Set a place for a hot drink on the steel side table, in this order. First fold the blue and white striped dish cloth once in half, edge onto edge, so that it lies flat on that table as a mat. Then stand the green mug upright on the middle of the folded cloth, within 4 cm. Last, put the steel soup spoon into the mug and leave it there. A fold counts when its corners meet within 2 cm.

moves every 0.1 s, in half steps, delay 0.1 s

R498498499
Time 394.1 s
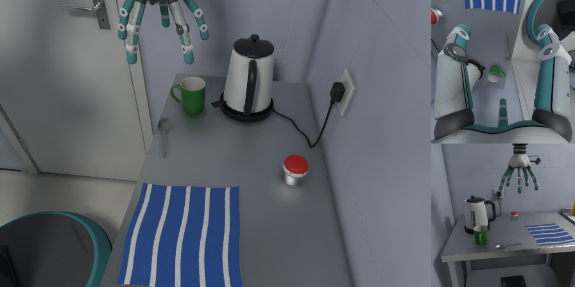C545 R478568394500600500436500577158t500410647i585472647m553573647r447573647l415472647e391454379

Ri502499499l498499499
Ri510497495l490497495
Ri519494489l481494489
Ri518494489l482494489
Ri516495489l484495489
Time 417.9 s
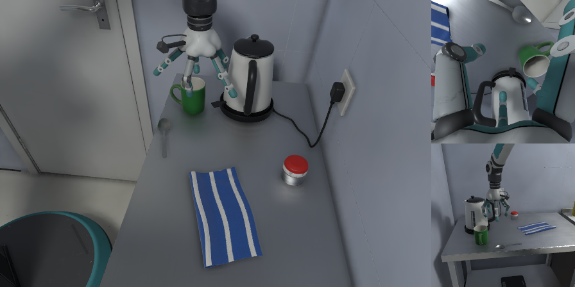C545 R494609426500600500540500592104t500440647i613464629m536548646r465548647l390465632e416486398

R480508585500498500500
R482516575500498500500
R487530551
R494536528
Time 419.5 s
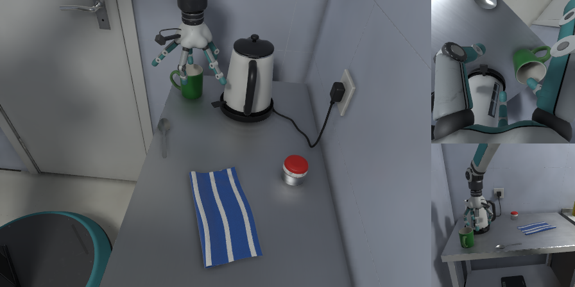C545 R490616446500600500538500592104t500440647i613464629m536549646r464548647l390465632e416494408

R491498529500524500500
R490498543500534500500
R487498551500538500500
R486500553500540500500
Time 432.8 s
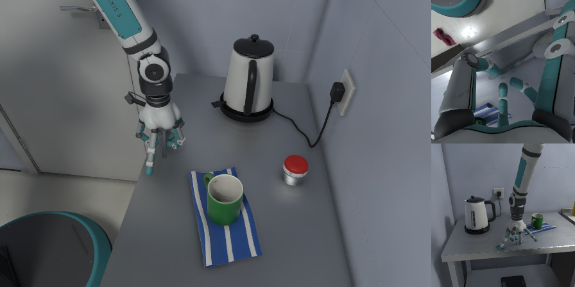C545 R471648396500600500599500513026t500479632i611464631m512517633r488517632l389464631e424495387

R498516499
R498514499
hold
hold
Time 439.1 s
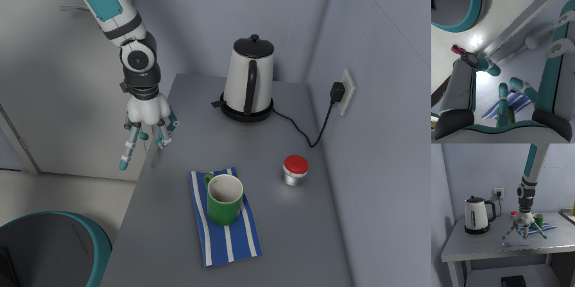C545 R466634387500600500599500483026t500479633i611464631m512517633r488517633l389464631e418482381

Ri502499498
hold
R497500501
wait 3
R498514499
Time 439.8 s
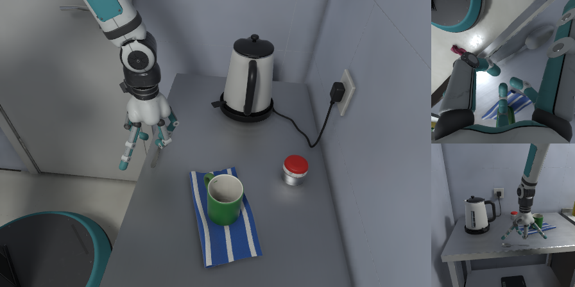C545 R466634387500600500599500483026t500479633i613463629m512517633r488517633l389464631e418482381

R497532501
R497542501
R499542502
R497540501
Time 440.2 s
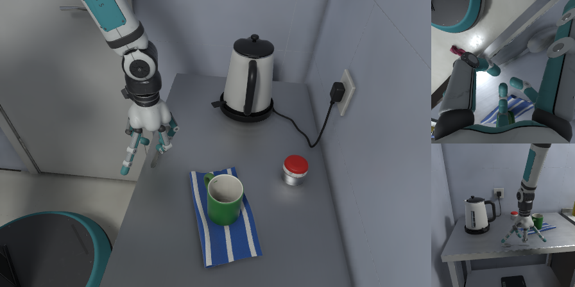C545 R466642388500600500599500483026t500479633i613463629m512517633r488517633l389464631e422488381

R497536501
R497528501
R498520499
R498516499
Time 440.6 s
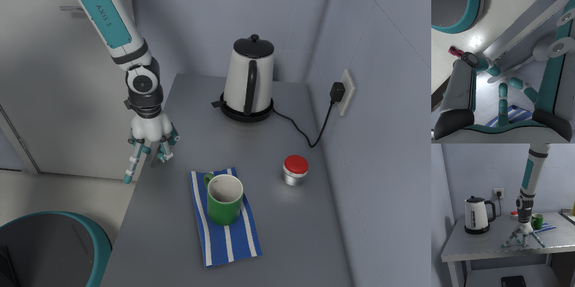C545 R466649388500600500599500483026t500479633i613463629m512517633r488517633l389464631e424494382

R498514499
R498508499
hold
hold
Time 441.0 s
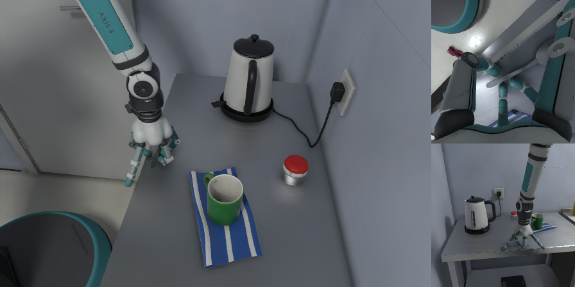C545 R466651388501600500599499483025t500479632i613463629m512517632r488516632l389464631e425496382

Rt500503501m498498501r502498501
Rt500504501m497497501r503496501
Rm497496500
Rt500504500m497496500r503496500
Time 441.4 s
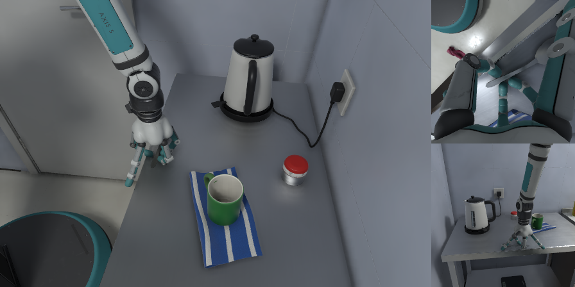C545 R466651388501600500599499483017t500483632i613463629m510514632r490513632l389464631e425496382

Rt500504500m497496500r503496500
Rt500504501m498496501
Rt500504501m498497501r503497501
Rt500498501m497496501r499501501
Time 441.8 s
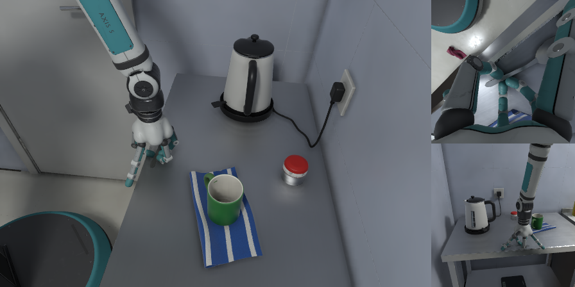C545 R466651388501600500599499483009t500487633i613463629m507510633r493510633l389464631e425496382

Rt500501499i499500501m499499499r501499499l499500499
Rt500503497i496501504m499498497r502498497l502501502
Ri493502506m500499498r502498498l505502504
Ri493503506m499498499l506502505
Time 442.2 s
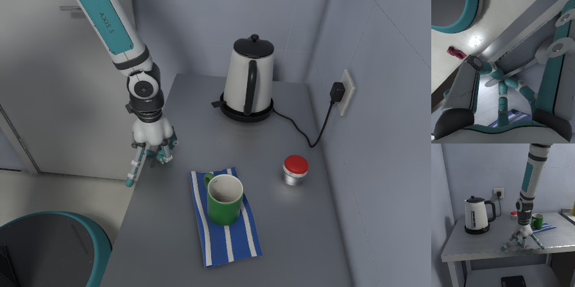C545 R466652388501600500599499483008t500487631i610464632m507509632r493510632l391465633e425496382

Rt500503499i494502505l505502504
Ri494502505l506502505
hold
R496500499
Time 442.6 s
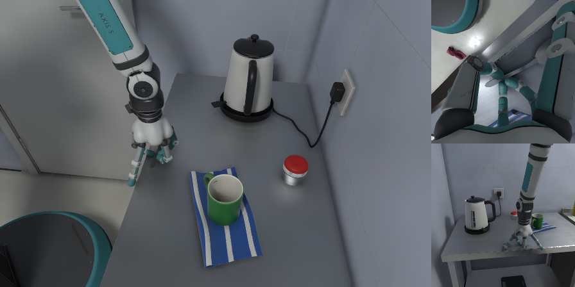C545 R466651388501600500599499483008t500488632i608465634m507509632r493510632l398467638e425496382

R496492499i494502505m499498498l501500500
R496486499
R496482499
R498480499
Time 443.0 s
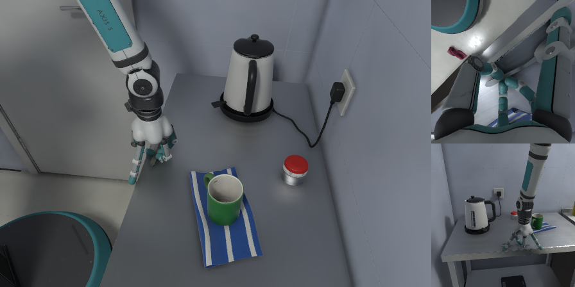C545 R466649388500600500599500483007t500488632i603466638m507509632r493510632l402468641e424494382

R498480499
R498480499
R498480499
R498484499
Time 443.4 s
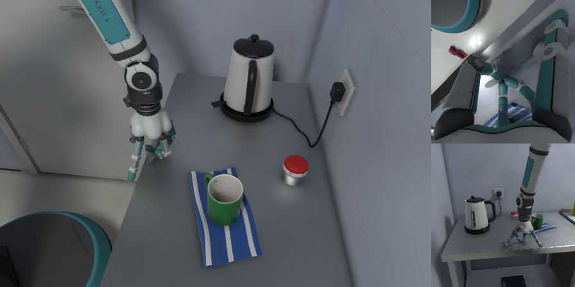C545 R466645388501600500599499483007t500488632i602467639m507509632r493510632l403469642e422490382

R498492499
hold
Rm498498498r500498500
hold
R501496498
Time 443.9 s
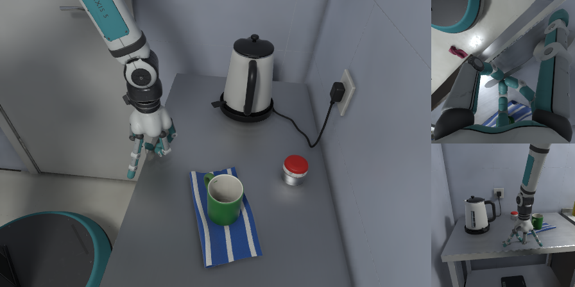C545 R466644388500600500599500483007t500488632i602467639m507509632r493509632l403469642e422489382

R507492498
R514490497
R520486493
R524484492
